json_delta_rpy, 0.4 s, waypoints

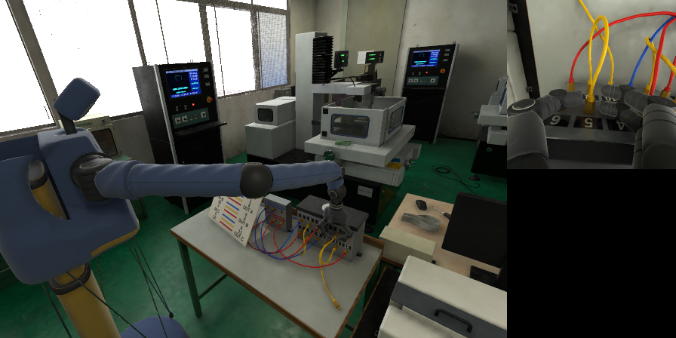R 870 -727 986, 5 1 -100, -16 99 0, 25, tips 0 -25 158, 15 23 160, -15 23 160. Base. Camera -9 -1223 1787, 58 71 -40, 75 -66 -7

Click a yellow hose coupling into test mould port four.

{"arm": {"position": {"x": -91.3, "y": -28.5, "z": 33.3}, "rotation": {"roll": 0.2, "pitch": 0.3, "yaw": -13.2}, "grip": 0.16, "thumb": {"thumb_x": 0.0, "thumb_y": 0.1, "thumb_z": 0.0}, "index": {"index_x": 0.0, "index_y": -0.3, "index_z": -0.2}, "middle": {"middle_x": 0.0, "middle_y": -0.2, "middle_z": 0.0}}, "base": {"forward": 0.1, "left": 0.0, "turn_left": 0.0}}
